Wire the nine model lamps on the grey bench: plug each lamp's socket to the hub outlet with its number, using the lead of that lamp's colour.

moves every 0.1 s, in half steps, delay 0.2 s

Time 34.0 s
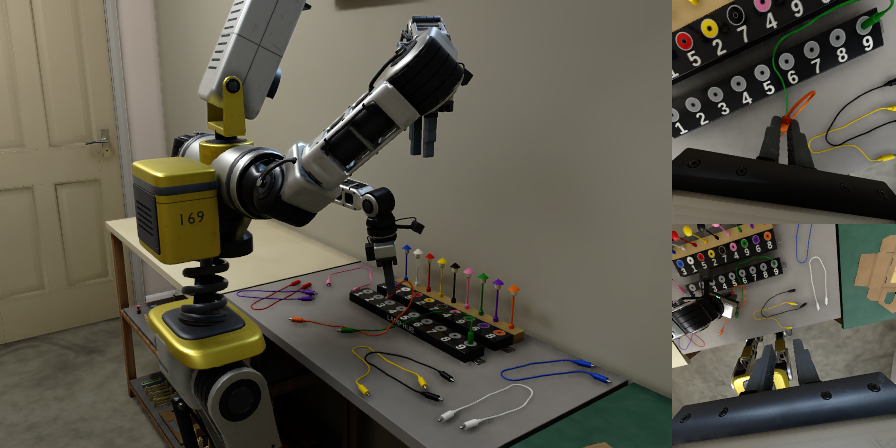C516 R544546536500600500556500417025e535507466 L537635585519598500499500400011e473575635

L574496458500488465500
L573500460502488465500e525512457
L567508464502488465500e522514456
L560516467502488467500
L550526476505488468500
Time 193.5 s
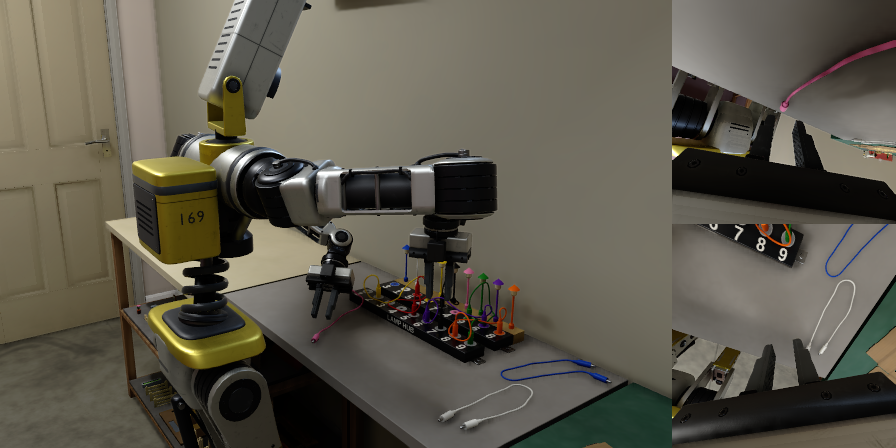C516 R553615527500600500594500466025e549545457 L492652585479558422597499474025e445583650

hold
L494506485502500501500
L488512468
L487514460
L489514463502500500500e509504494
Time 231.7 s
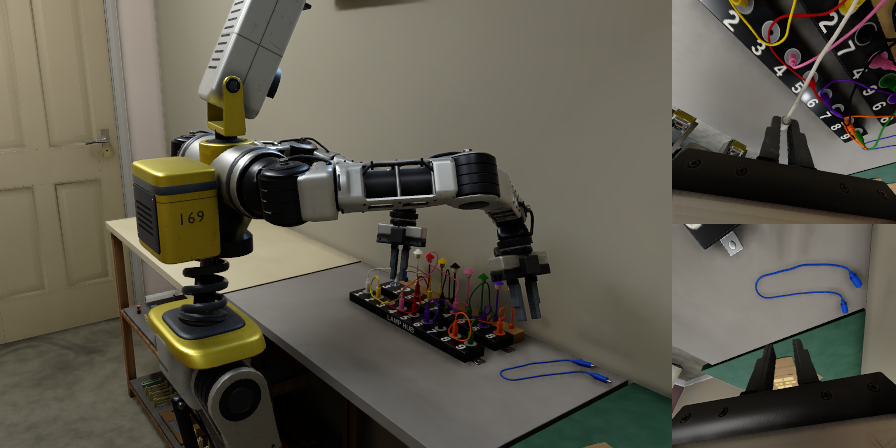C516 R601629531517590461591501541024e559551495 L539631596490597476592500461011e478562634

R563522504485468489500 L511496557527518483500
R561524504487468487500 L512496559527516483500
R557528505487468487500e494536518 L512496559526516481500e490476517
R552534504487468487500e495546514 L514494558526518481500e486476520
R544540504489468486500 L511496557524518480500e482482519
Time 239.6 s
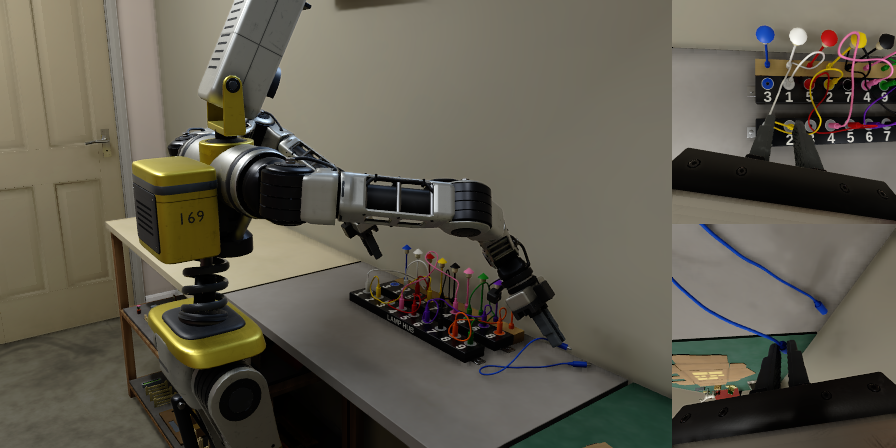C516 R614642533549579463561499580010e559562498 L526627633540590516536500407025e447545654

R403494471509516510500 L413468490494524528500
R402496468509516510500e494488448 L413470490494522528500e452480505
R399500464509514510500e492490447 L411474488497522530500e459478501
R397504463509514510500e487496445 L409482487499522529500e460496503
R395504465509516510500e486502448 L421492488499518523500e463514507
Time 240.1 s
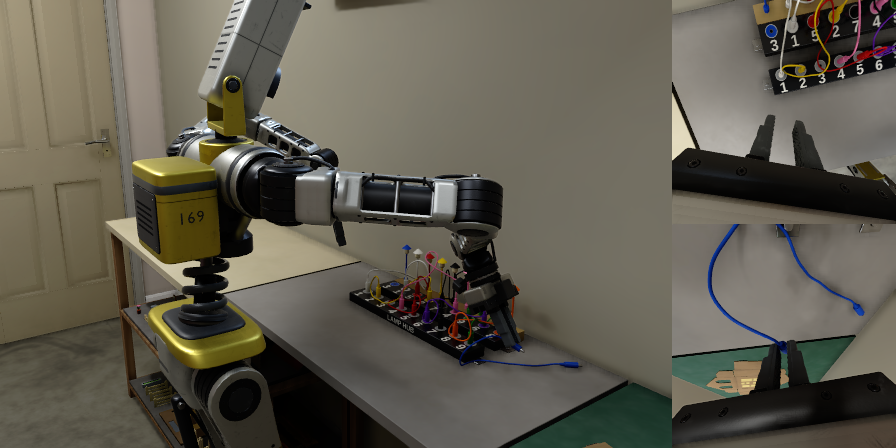C516 R588639525537586464571499571010e558558482 L502618629518598502514500401025e432538657

R392504470511516510500e485504452 L440498491500512516500e471516507
R391504474511516510500e487506460 L466500496500506510500e486508503
R391504480512516509500e486510468 L489500498501502504500
R389504493512516509500e492514481
R390502503512518509500e497516497
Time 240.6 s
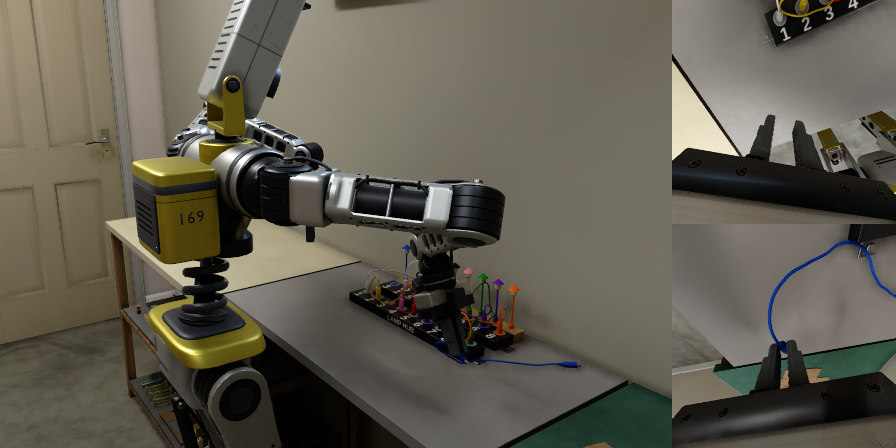C516 R559640516524592469580499560010e555558468 L484615626501600500500500400025e423539658

R391502517514518509500e505516513
R394502529517518510500
R397500543515518511500
R404498555516520508500 L500500500
R413500568516518507500
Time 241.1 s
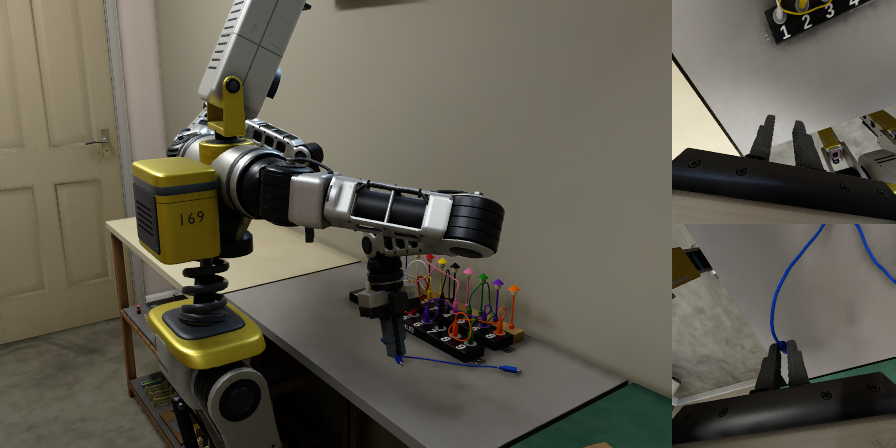C516 R529640517512597479589499546010e555563469 L484615626500600500500500400025e423539658

R419500576516518507500
R427498585515518505500e503534602
R435498589515516505500e494530604
R442496596515516505500
R449496598515516505500
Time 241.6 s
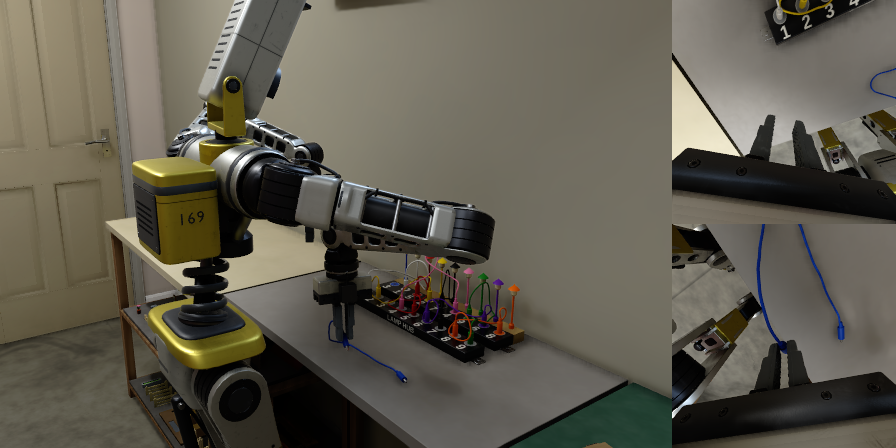C516 R505640535503600491595500530010e557573494 L484615626500600500500500400025e423539658

R456496601517516502500
R463496605519518502500
R476494608521522503500
R489494609523524503500
R509492609525524500500
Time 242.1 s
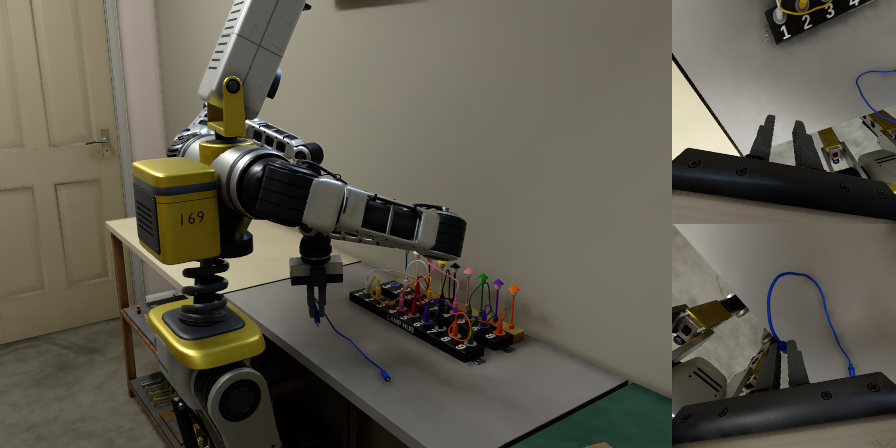C516 R490638563500600506599500515010e550580518 L484615626500600500500500400025e423539658

R531492606524526498500e489496525
R557490593526526498500
R578490580526524496500
R593490564523524495500
R598492551521522495500
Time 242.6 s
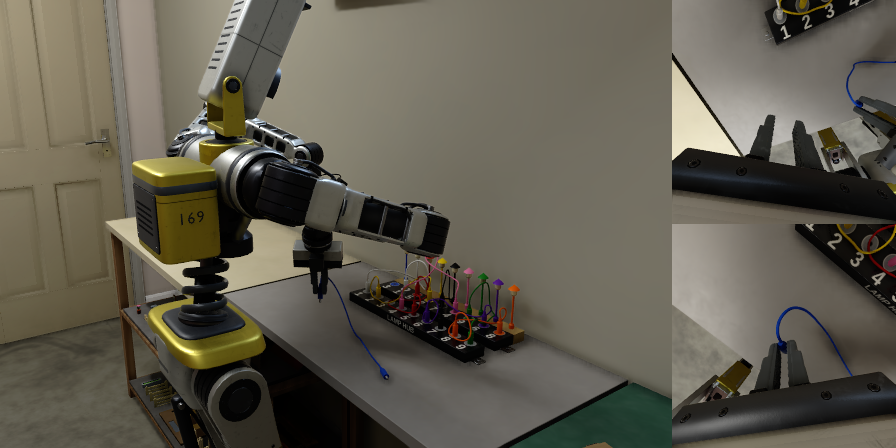C516 R494636592502596528600500491010e545582527 L484615626500600500500500400025e423539658

R597496545521522493500e514494474
R590500543521522493500
R583504538519522492500
R576510534519522492500
R563520531519520492500
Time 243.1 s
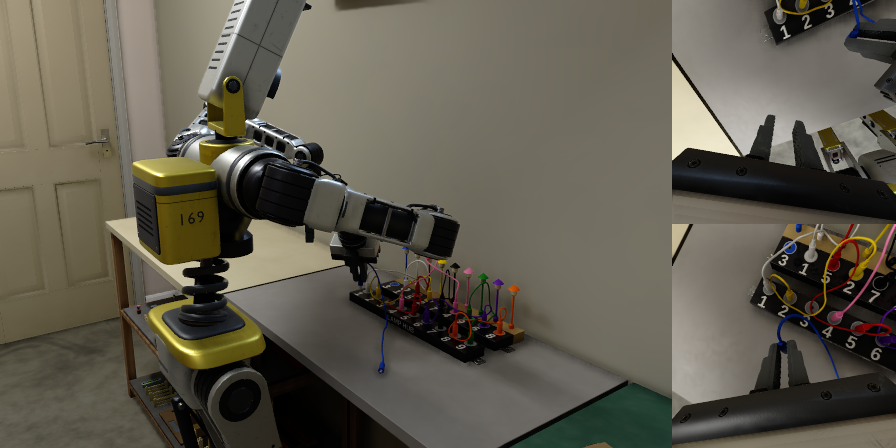C516 R519635607514588545595500470010e548581521 L484615626500600500500500400025e423539658

R551530525519520492500
R531536517516518490500
R515538511512514491500e484528502
R508534506509510494500e484524504
R503528503507508496500e488518503
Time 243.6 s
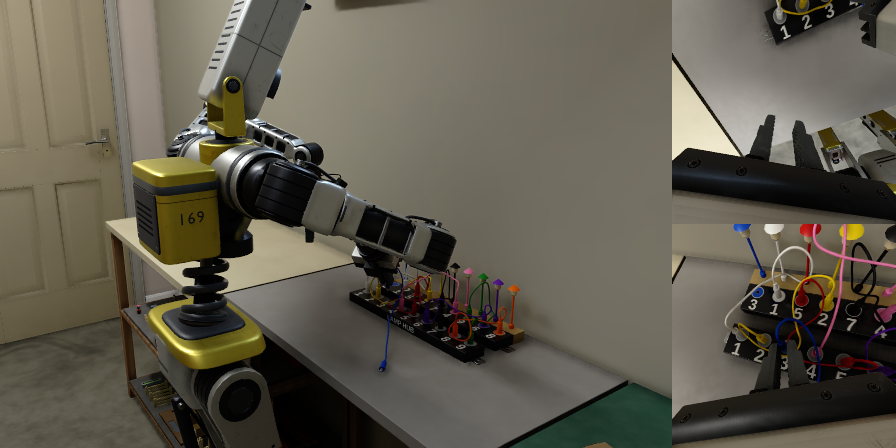C516 R534641615530578555588500452010e546588520 L484615626500600500500500400025e423539658

R500516500e492512502
Re498504500
hold
hold
R500500500
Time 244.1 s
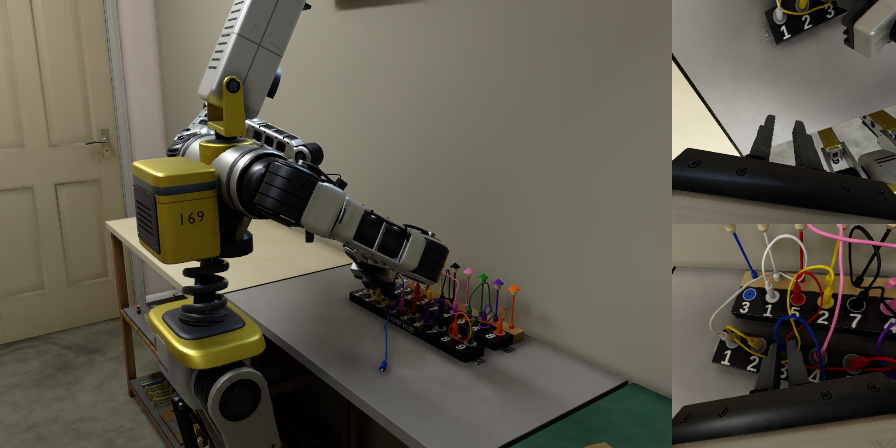C516 R535647616536574557584500446010e543592520 L484615626500600500500500400025e423539658

hold
hold
R504498499500502500500
R506498499
R504506499
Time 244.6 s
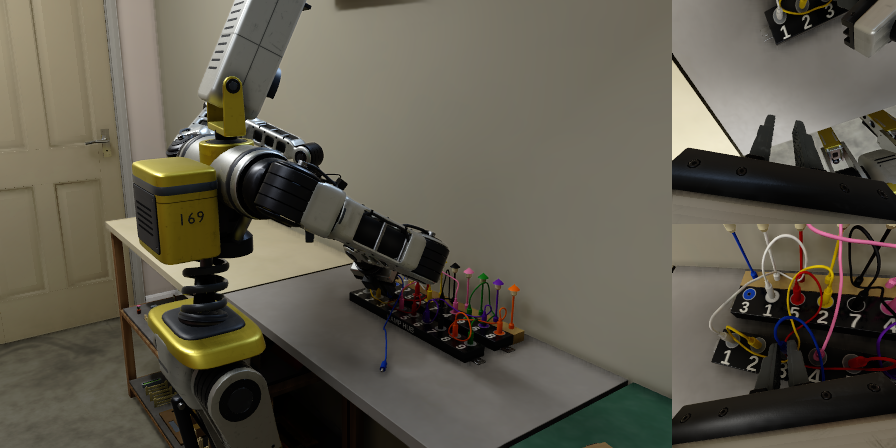C516 R536647616536574557584500447010e543592520 L484615626500600500500500400025e423539658

R500512502
R493510506
R488504511
R487500513
R487498513
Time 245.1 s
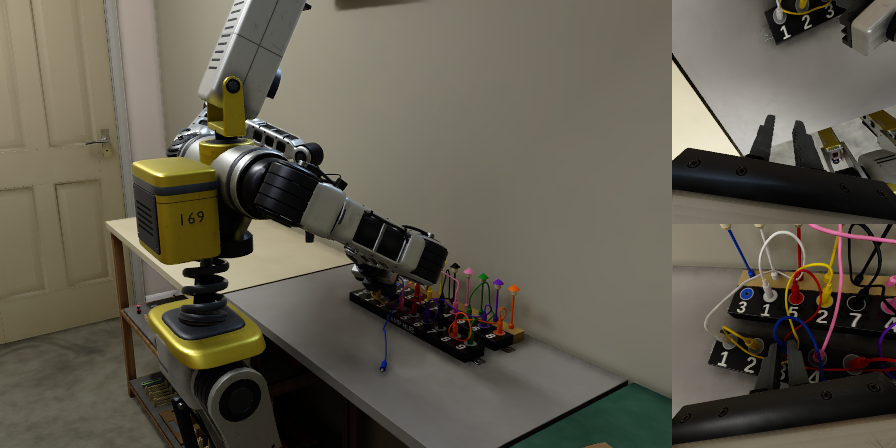C516 R536648617536574556584500446010e543593520 L484615626500600500500500400025e423539658

R487500513
R488500511
R497498503
R507496494
R512494491
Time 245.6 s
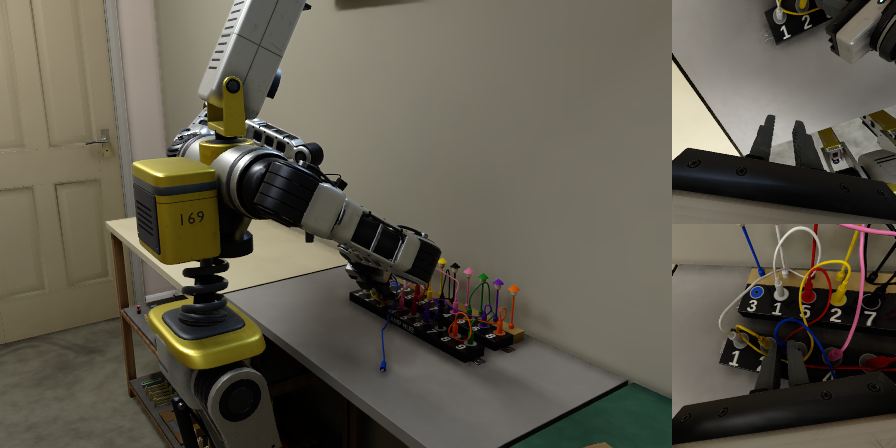C516 R532649620537574556584500446010e540594524 L484615626500600500500500400025e423539658

R512494489
R510496489
R510496489
hold
hold
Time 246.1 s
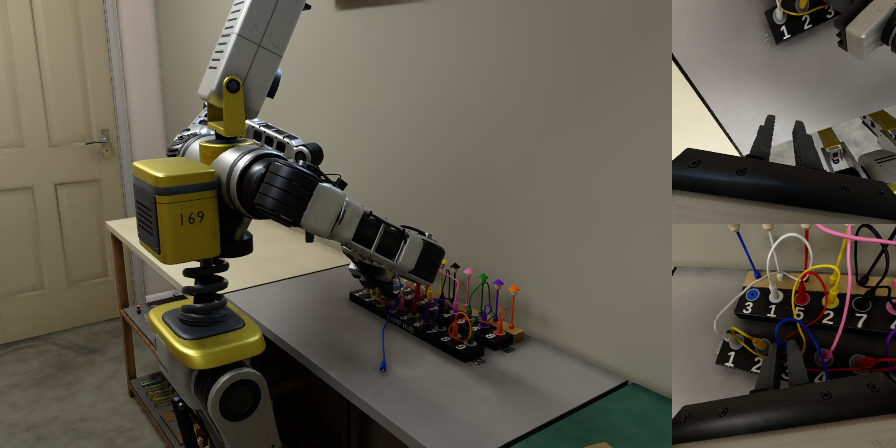C516 R535647618536574556584500446010e542593521 L484615626500600500500500400025e423539658

R500500500
hold
R500502500
R500506500
R500510500
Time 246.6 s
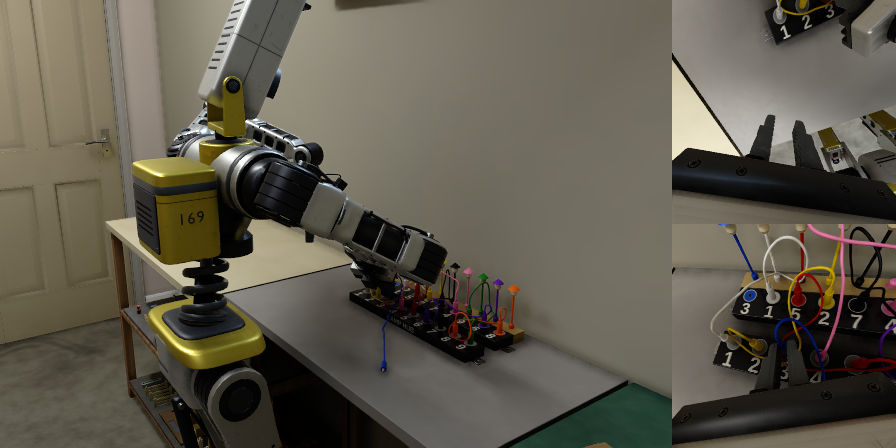C516 R535647617536574556584500446010e543593521 L484615626500600500500500400025e423539658

R500512498e499500502
R500512498e499498504
R500510500498500500500
R500512498
R501516496
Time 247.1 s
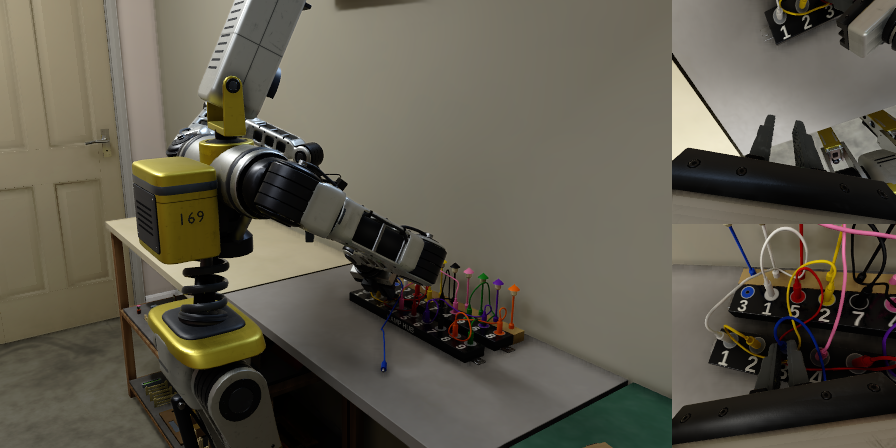C516 R535649617537574556584500446010e542593521 L484615626500600500500500400025e423539658

R501520496499500502500
R501522494497502503500
R501524494495502503500
R500530492
R500536492493500504500
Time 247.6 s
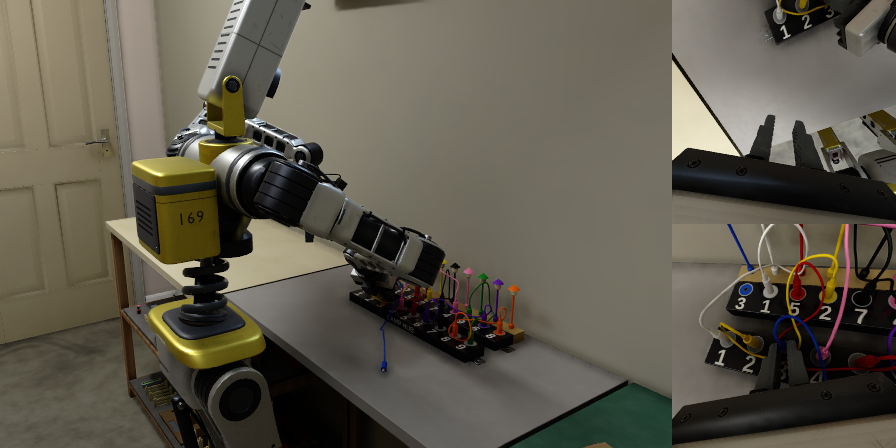C516 R536651617536574557584500446010e542594521 L484615625500600500500500400025e423539658

R500542490
R502548489
R502550489
hold
hold
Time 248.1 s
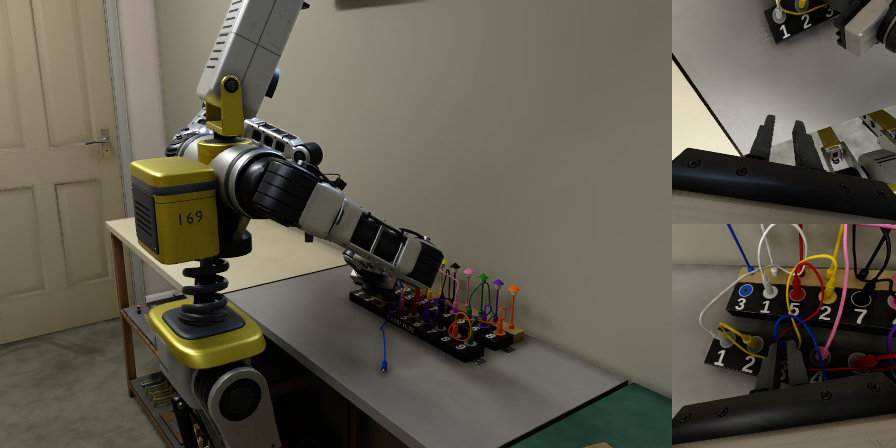C516 R536651617537573558584500446010e541595520 L484615625500600500500500400025e423539658

R500536492
R499522496491502504500
R500510498495502503500
R499500502497500503500
R499498502
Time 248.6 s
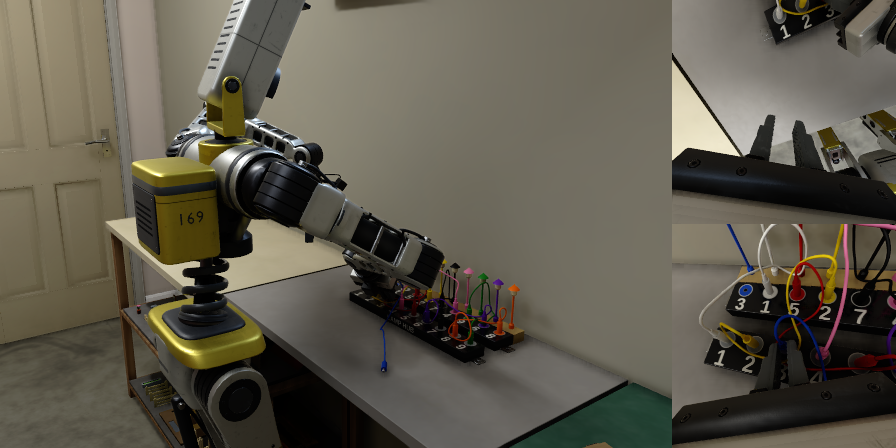C516 R536651617537573557584500445010e541595520 L484615625500600500500500400025e423539658

R499498502500500500515
hold
hold
hold
hold
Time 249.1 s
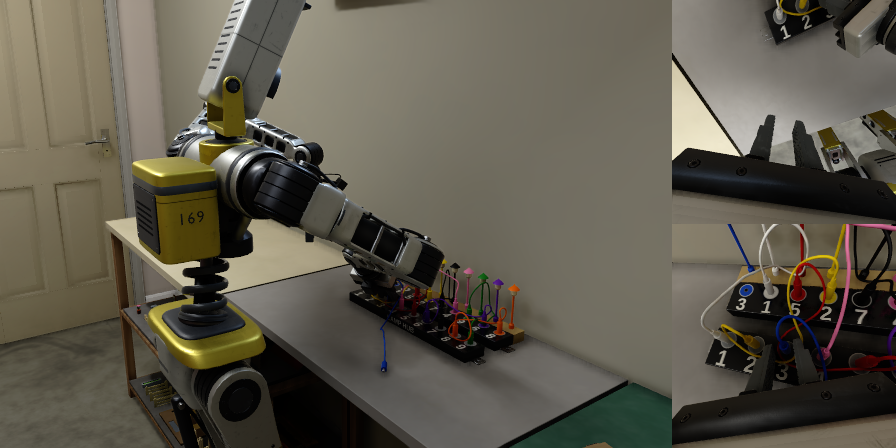C516 R535651617537574556584500446025e541594521 L484615626500600500500500400025e423539658

hold
R496484493499500502500e510486498
R491468486495498503500
R489452478493496504500
R489444470489496507500
R492440457488496509500
R497444445486496509500 L501500498
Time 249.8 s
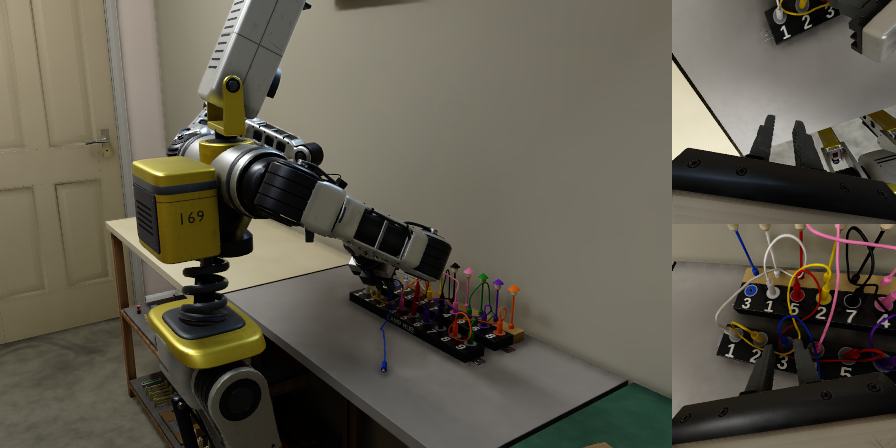C516 R533643613534577554585500447025e544590519 L484615626500600500500500400025e423539658

R506452431484494510500e534456453 L508502484501496504500
R514458419482494510500 L517506469500490508500
R522466409480494513500 L526510453499484513500
R525472404480494513500 L534510443499478515500
R526474401480492511500 L536514436500474516500e598492471
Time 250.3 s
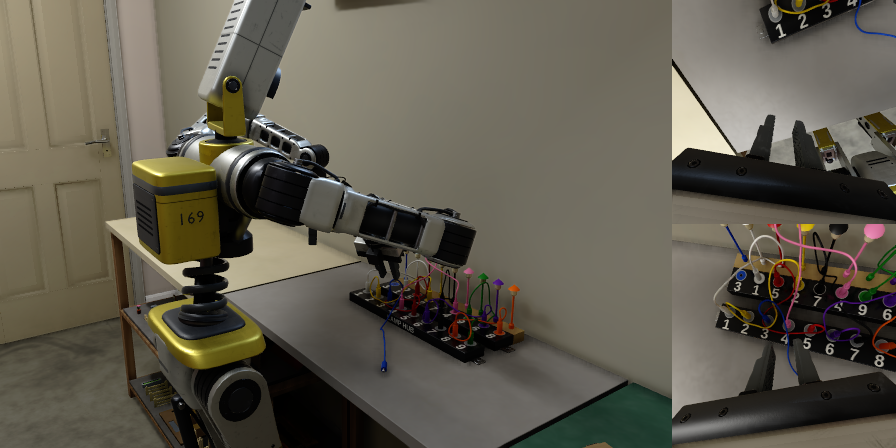C516 R535629595524587543587500452025e553580509 L487616621496600500505500400025e429538657

R526476399478492511500 L535516432498472517500e595498465
R528476399478494511500 L534518435496470517500e584508464
R526474401480494511500 L535520438494470518500
R526476401480494511500 L533520441492470518500
R526476401479494509500 L533520441492470518500
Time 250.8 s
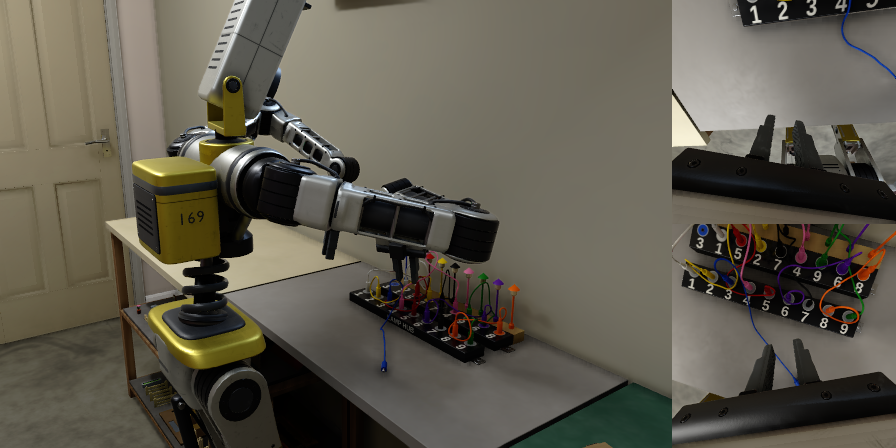C516 R543621568512596527591500457025e557570487 L497620604480598494531500405025e455538650

R525480404479494509500e484470432 L531520441492470518500
R523484406481494508500e480470433 L532520443490470517500
R519490407481494508500 L532520443489470515500
R516494412483494506500 L532522443489472515500
R514496427487496505500 L532522443487472513500e532538470
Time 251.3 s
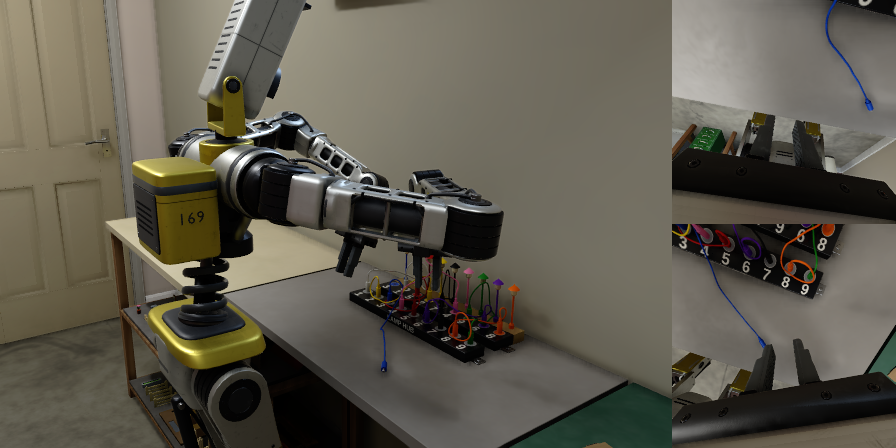C516 R550616542504599510593500463025e554562466 L507626588467592478557500418025e471547641

R511498444491498504500 L532520443487470513500e528534471
R505502470 L532520443487470513500
R502502491496500501500 L530522444485470514500
L532520443484470512500
L532522443484470510500
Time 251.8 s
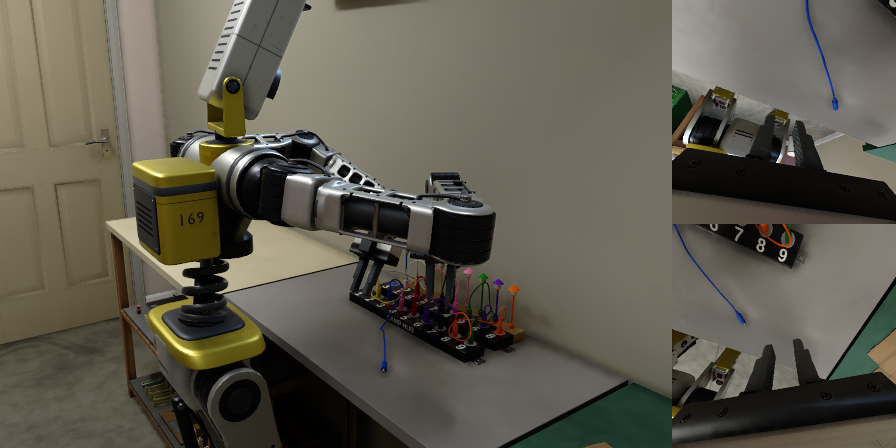C516 R553615527500600501594500466025e548560454 L516632572464583457578501437025e479557632

R500500500 L530524446483470508500
L529526450481470508500e500540484
L526532455481470508500
L522540462481470507500
L516548472482470504500
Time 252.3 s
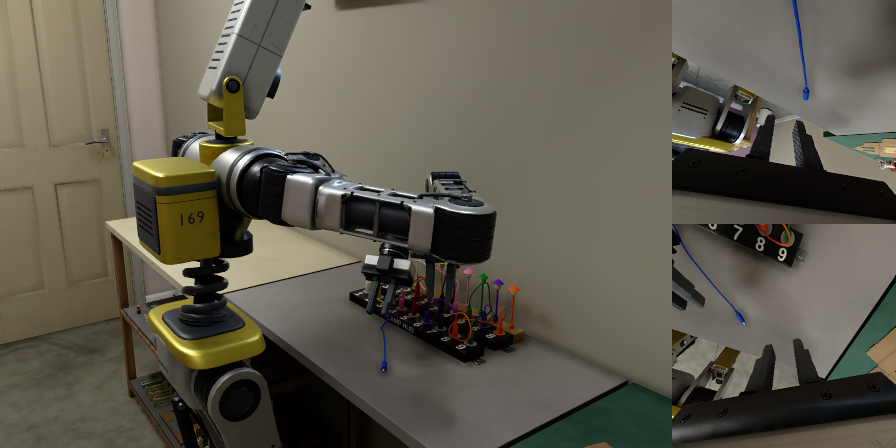C516 R553615527500600500594500466025e549560455 L524637558471572437591500459025e482570626

L512552481484472504500
L506546490486480503500
L501536498490486502500
L500520500
hold
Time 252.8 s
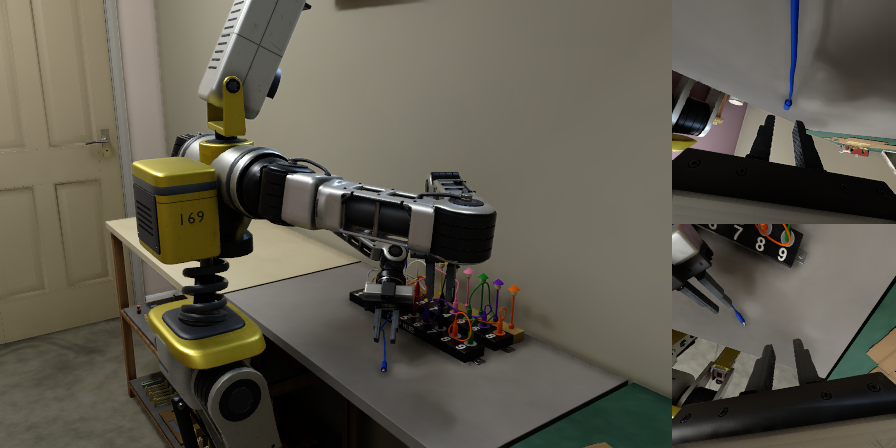C516 R553615527500600500594500466025e549560455 L529651551487559420599500484025e478585624

hold
L498504482500498498500
L498510466500496498500
L497512460500496500500
L498512464
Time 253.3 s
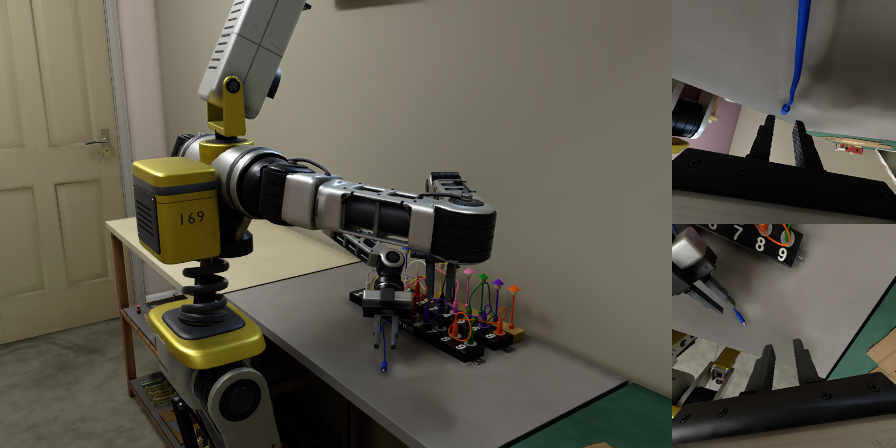C516 R553615527500600500594500466025e549560455 L528653549490558419599499487025e477588623

L498516472500498500500e506506482
L498518482e505508485
L500518490e503512485
L499518496e500512490
L500512498e499506494
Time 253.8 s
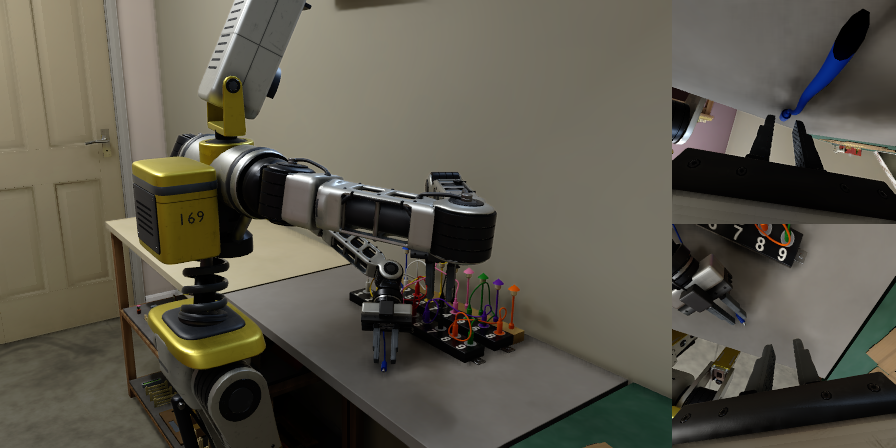C516 R553615527500600500594500466025e549560455 L528657541491558419599500489025e479590618

Le500502498
hold
L500502500500500500475
hold
hold
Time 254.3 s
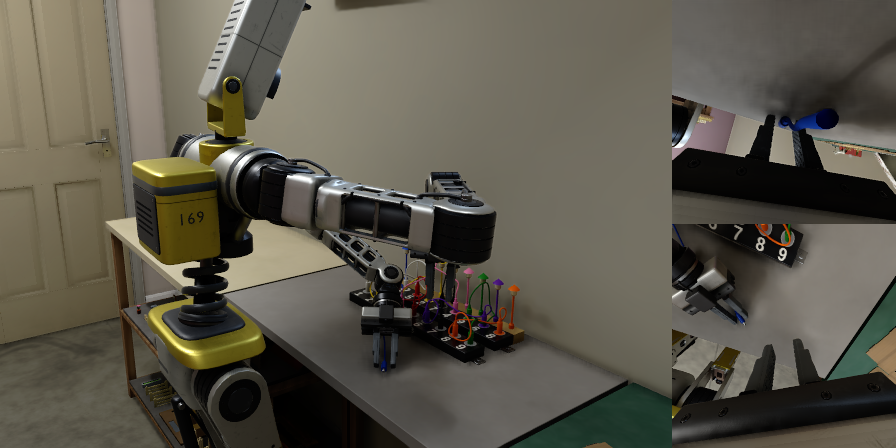C516 R553615527500600500594500466025e549560455 L528659541491557419599500489025e479592617

hold
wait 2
L501488506502500500500
L503472514504502499500
L503456520508506498500
L502450526510508498500
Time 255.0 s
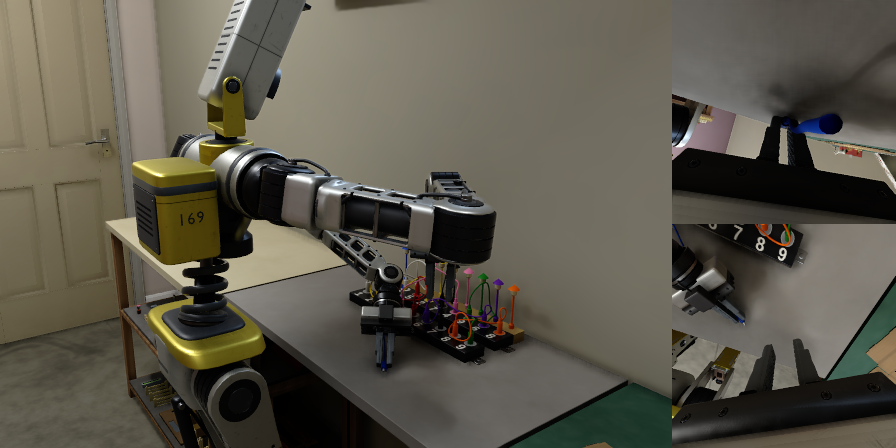C516 R553615527500600500594500466025e549560455 L528658541491558419599500489011e479591618

L503446530510510498500
L504446534512510499500e513442520
L506446544516512496500e514438517
L506448552518516496500e508438517
L506454560521518495500
